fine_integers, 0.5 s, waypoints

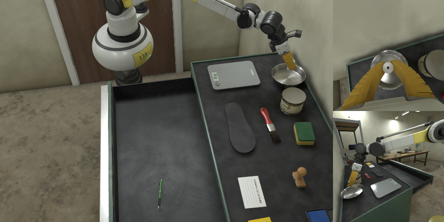R 891 184 945, 38 29 -88, 62 -79 0, 15. Camera 1315 -1129 2082, -46 50 -74, 78 62 -6
89094,18422,94533,-27395,-9450,-6959,1536

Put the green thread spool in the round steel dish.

89040,18576,92103,-27395,-9449,-6955,1212
